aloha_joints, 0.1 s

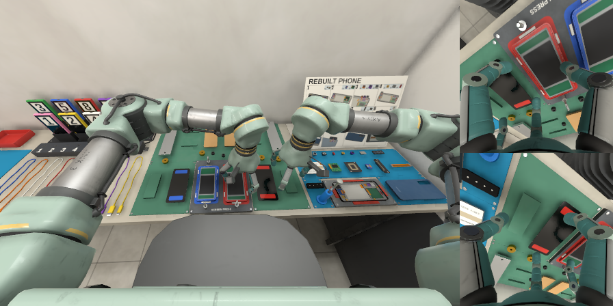R joints 90 46 -91 124 -125 109 131, 405 -196 69, 0 0 -100, -3 100 0, 99, tips 0 -58 147, 50 29 146, -50 29 147. L joints 89 8 -91 107 -127 109 156, 396 -44 57, 0 1 -100, -3 100 1, 88, tips 0 52 147, 45 -26 147, -45 -26 147. Torso joints 287. Base. Head 0 48. Camera 105 -2 517, 67 0 -75, 0 -100 0
[1.552, 0.133, -1.591, 1.864, -2.209, 1.897, 2.728, 0.62, 0.000, 0.052, 0.147, 0.045, -0.026, 0.147, -0.045, -0.026, 0.147, 1.579, 0.810, -1.584, 2.170, -2.182, 1.899, 2.287, 0.70, 0.000, -0.058, 0.147, 0.050, 0.029, 0.146, -0.050, 0.029, 0.147, 0.287, 0.000, 0.000, 0.000, -0.001, 0.837]

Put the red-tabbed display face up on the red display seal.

[1.555, 0.209, -1.590, 1.935, -2.206, 1.897, 2.722, 0.64, 0.000, 0.054, 0.147, 0.047, -0.027, 0.147, -0.047, -0.027, 0.146, 1.570, 0.733, -1.572, 2.163, -2.190, 1.911, 2.350, 0.70, 0.000, -0.058, 0.147, 0.050, 0.029, 0.146, -0.050, 0.029, 0.147, 0.287, 0.000, 0.000, 0.000, 0.000, 0.837]
